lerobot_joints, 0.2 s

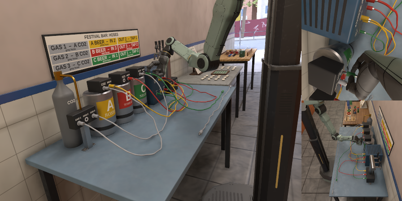R joints 43 18 95 42 -109 95, 581 -194 1056, 56 79 -24, -5 -25 -97, 2, tips 23 41 128, 24 69 132, 8 55 75, -14 52 67. Torso joints 788. Base. Camera 130 1064 1309, 32 -90 -31, -95 -31 -9
{"j1.pos": 42.6, "j2.pos": 18.3, "j3.pos": 94.9, "j4.pos": 42.1, "j5.pos": -108.7, "j6.pos": 94.9, "grip.pos": 2, "thumb_x.pos": 22.5, "thumb_y.pos": 41.0, "thumb_z.pos": 128.4, "index_x.pos": 24.2, "index_y.pos": 69.2, "index_z.pos": 131.5, "middle_x.pos": 8.0, "middle_y.pos": 54.6, "middle_z.pos": 74.8, "ring_x.pos": -13.6, "ring_y.pos": 52.4, "ring_z.pos": 66.7, "t1.pos": 788.0, "forward.pos": 0.0, "left.pos": 0.0, "turn_left.pos": 0.0}

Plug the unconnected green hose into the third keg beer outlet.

{"j1.pos": 42.2, "j2.pos": 18.9, "j3.pos": 94.1, "j4.pos": 41.9, "j5.pos": -108.3, "j6.pos": 95.1, "grip.pos": 0, "thumb_x.pos": 24.2, "thumb_y.pos": 53.3, "thumb_z.pos": 122.4, "index_x.pos": 26.3, "index_y.pos": 59.7, "index_z.pos": 126.9, "middle_x.pos": 8.0, "middle_y.pos": 54.5, "middle_z.pos": 74.6, "ring_x.pos": -13.6, "ring_y.pos": 52.4, "ring_z.pos": 66.7, "t1.pos": 788.0, "forward.pos": 0.2, "left.pos": 0.0, "turn_left.pos": 0.0}
